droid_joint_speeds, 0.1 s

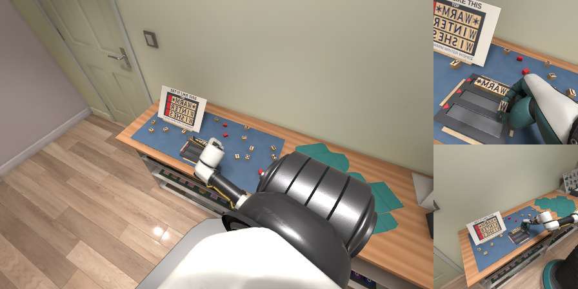R joints -9 13 101 -22 -63 92, 411 -381 38, 39 11 -91, 28 -96 1, 9, tips 15 30 124, 15 62 125, 6 45 62, -10 43 56, -22 42 51. Torso joints 416. Base. Head -47 52. Camera 44 -59 726, 41 -45 -79, -73 -68 0

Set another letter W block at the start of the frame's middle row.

[-0.04, 0.00, 0.00, -0.02, 0.03, 0.03, 1.00, 0.000, 0.000, 0.000, 0.000, 0.000, 0.000, 0.000, 0.000, 0.000, 0.000, 0.000, 0.000, 0.000, 0.000, 0.000, 0.000, 0.000, 0.000, 0.00, 0.00, 0.00]
